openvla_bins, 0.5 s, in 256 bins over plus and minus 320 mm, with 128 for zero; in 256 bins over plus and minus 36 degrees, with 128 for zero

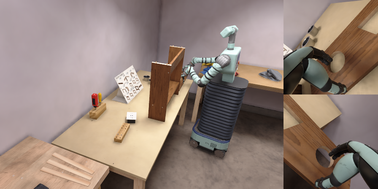R 614 -316 2752, -4 88 47, -92 -21 32, 62, tips 13 2 104, 18 77 106, 4 77 105. L 474 -158 2449, -3 88 47, 92 21 -33, 62, tips 13 -2 104, 18 -77 105, 4 -76 105. Base. Camera 1787, 4 -88 -47

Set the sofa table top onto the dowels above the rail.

129 139 133 129 128 129 197 128 128 128 128 128 128 128 128 128 129 139 133 129 127 130 196 128 128 128 128 128 128 128 128 128 128 128 128
